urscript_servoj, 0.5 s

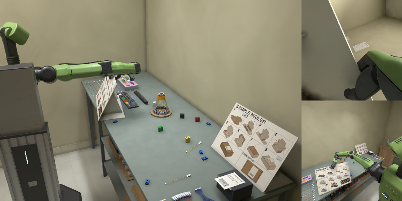R joints -25 91 40 103 37, 364 -586 241, 63 33 -70, 7 88 47, 15, tips 15 30 124, 21 60 126, 4 60 125, -12 60 122. Torso joints 662. Base. Camera -1577 -324 913, 88 -25 -41, -28 -96 -1
servoj([-0.4404, 1.5941, 0.6929, 1.7900, 0.6404])
rq_move(216)
set_thumb([0.015, 0.030, 0.124])
set_index([0.021, 0.060, 0.126])
set_middle([0.004, 0.060, 0.125])
set_ring([-0.012, 0.060, 0.122])
set_torso([0.662])
set_base([0.000, 0.000, 0.0000])

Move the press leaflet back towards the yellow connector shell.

rq_move(255)
set_thumb([0.015, 0.039, 0.125])
set_index([0.021, 0.052, 0.126])
set_middle([0.004, 0.053, 0.125])
set_ring([-0.012, 0.053, 0.122])
set_base([0.000, 0.000, 0.0001])
